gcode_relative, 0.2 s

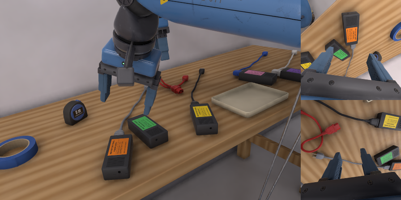R 365 -430 156, -9 22 -97, -30 93 23, 46. L 450 -65 167, 25 -33 -91, 93 -18 32, 82. Base. Camera 379 373 363, 5 -91 -42, -100 -1 -9

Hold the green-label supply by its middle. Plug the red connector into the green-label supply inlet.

T1 G91 G1 X-4.6 Y-12.4 Z-5.9 A-0.6 B5.0 C-14.2 S45.9
T2 G91 G1 X-5.3 Y-21.7 Z-9.1 A-4.0 B2.3 C7.9 S82.0
